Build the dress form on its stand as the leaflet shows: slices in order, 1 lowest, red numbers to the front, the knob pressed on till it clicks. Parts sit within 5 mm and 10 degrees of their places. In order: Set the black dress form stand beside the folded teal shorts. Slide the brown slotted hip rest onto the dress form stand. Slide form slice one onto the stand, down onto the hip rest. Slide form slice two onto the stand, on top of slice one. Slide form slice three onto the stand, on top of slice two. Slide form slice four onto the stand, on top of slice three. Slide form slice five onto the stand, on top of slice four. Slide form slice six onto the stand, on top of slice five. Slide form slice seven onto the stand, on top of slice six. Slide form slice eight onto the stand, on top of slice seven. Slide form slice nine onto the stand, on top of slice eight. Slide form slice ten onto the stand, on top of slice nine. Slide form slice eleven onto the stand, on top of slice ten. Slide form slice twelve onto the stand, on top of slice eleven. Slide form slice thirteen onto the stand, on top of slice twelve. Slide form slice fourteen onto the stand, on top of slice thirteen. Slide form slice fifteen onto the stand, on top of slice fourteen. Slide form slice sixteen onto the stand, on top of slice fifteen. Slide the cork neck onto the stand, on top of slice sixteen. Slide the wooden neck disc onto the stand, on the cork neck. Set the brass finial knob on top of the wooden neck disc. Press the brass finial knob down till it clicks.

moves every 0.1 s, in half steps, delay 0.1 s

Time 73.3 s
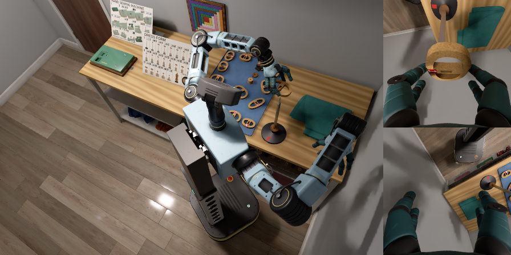C558 R587753356500600500451500587111t519434631i519566631m481566631r481434631e535715302 L560769453543581462567500574069t518544631i519459631m481449631r481552631e471741514

hold
hold
hold
hold
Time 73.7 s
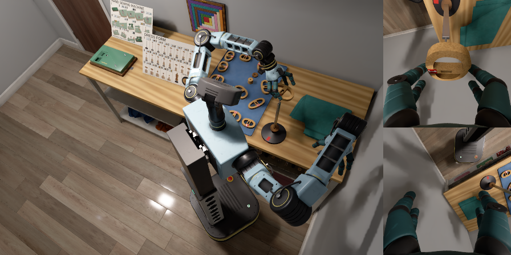C558 R586753356500600500451500587111t519434631i519566631m481566631r481434631e535715302 L561770449543581460569499573069t518544631i519459631m481449631r481552631e475740513

hold
hold
hold
L496500501
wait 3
L496516501
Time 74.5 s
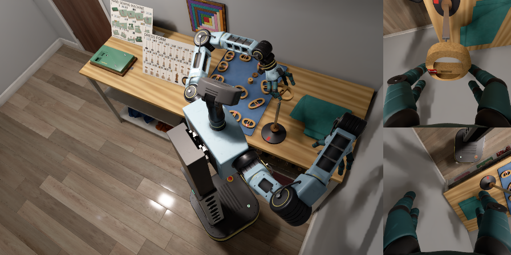C558 R586753356500600500451500587111t519434631i519566631m481566631r481434631e535715302 L561770449543581460569499573069t518544631i519459631m481449631r481552631e475740513

L494532502498498501500
L491548501
L492556503
L494564502
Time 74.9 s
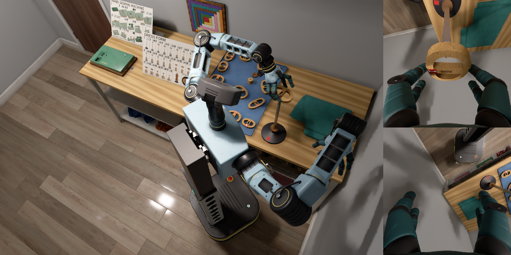C558 R587753356500600500451500587111t519434631i519566631m481566631r481434631e535715302 L560775450543581460568500573069t518544631i519459631m481449631r481552631e474741514

L496566501
L497566499
L497560499
L497552499
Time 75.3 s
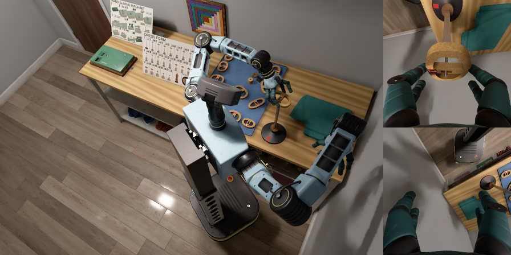C558 R586753356500600500451500587111t519434631i519566631m481566631r481434631e535715302 L560786450543581460568500573069t518544631i519459631m481449631r481552631e474745515

L497542499
L497538499
L497542499500500500500e501508502
L497558499
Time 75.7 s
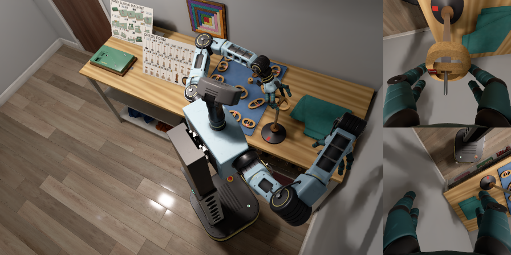C558 R586753356500600500451500587111t519434631i519566631m481566631r481434631e535715302 L560793450543581460568500573069t518544631i519459631m481449631r481552631e474748516

L497578499
L496594501
L496602501
L496606501
